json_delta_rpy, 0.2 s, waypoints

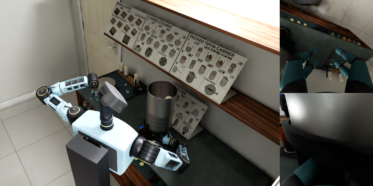R 522 -92 38, 23 97 -9, 97 -22 10, 0, tips 18 24 126, 19 35 141, -19 35 131, -19 -9 139. L 384 309 281, 29 0 -96, 0 100 0, 43, tips 19 30 131, 19 -30 131, -19 -29 131, -19 29 131. Base. Camera -555 -498 1317, 69 37 -62, 50 -87 5

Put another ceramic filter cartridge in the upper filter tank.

{"right": {"position": {"x": -0.8, "y": -10.0, "z": -0.7}, "rotation": {"roll": 0.0, "pitch": 0.0, "yaw": -0.1}, "thumb": {"thumb_x": 0.0, "thumb_y": 10.4, "thumb_z": -8.2}, "index": {"index_x": 0.0, "index_y": -20.4, "index_z": -1.1}, "middle": {"middle_x": 0.0, "middle_y": 0.1, "middle_z": -0.1}, "ring": {"ring_x": 0.0, "ring_y": 0.1, "ring_z": 0.1}}, "left": {"position": {"x": 0.2, "y": -0.3, "z": 0.0}, "thumb": {"thumb_x": 0.0, "thumb_y": 0.2, "thumb_z": 0.0}, "index": {"index_x": 0.0, "index_y": -0.1, "index_z": -0.1}, "middle": {"middle_x": 0.0, "middle_y": -0.3, "middle_z": 0.0}, "ring": {"ring_x": 0.0, "ring_y": 0.1, "ring_z": 0.0}}}
